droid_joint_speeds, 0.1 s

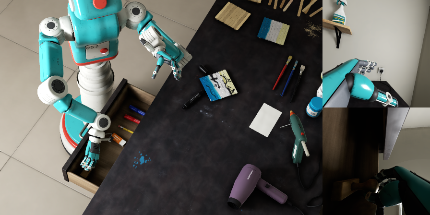R joints 93 18 -122 79 -155 80 -92, 480 -140 66, 21 -57 -79, 95 -6 30, 21, tips 10 15 82, 14 46 83, 2 45 83, -8 39 81, -19 41 72. L joints 79 32 -24 126 10 -94 99, 428 141 444, 87 -43 -23, -49 -78 -39, 63, tips 10 8 81, 14 -69 82, 3 -70 83, -8 -70 80, -19 -69 68. Torso joints 200. Camera 1265 -223 1768, -47 21 -86, 30 95 6

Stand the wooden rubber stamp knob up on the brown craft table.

[0.30, 0.06, 0.11, 0.25, 0.20, 0.16, -0.19, 0.92, 0.000, 0.000, 0.000, 0.000, 0.000, 0.000, 0.000, 0.000, 0.000, 0.000, 0.000, 0.000, 0.000, 0.000, 0.000, 0.01, -0.01, -0.01, 0.00, -0.01, -0.02, 0.00, 0.00, 0.000, 0.000, 0.000, 0.000, 0.000, 0.000, 0.000, 0.000, 0.000, 0.000, 0.000, 0.000, 0.000, 0.000, 0.000, 0.000]
